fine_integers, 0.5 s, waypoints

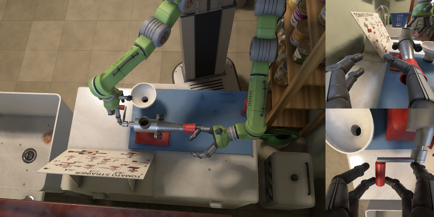R 335 -497 139, -3 1 -100, 97 -23 -3, 88, tips 18 -29 147, 18 75 146, -18 16 146, -18 -15 146. L 567 -200 155, 2 -97 -23, -100 0 -7, 42, tips 19 15 146, 18 -44 147, -18 -44 146, -18 74 147. Base. Camera 864 -248 1424, -35 -4 -94, 16 98 -10
33474,-49716,13930,-24437,-19378,232,8804,1844,-2938,14675,1842,7466,14627,-1842,1630,14606,-1842,-1489,14552,56723,-19996,15524,13568,-14289,11430,4239,1860,1452,14629,1842,-4386,14653,-1842,-4373,14625,-1842,7363,14656,0,0,0

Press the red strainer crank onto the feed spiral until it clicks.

33738,-48894,13926,-24434,-19458,394,8790,1844,-2935,14680,1842,7391,14643,-1842,-1203,13168,-1842,1117,13250,56277,-21492,15482,13567,-14286,11429,4289,1859,1436,14625,1842,-4411,14655,-1842,-4399,14627,-1842,7368,14663,0,-16,1
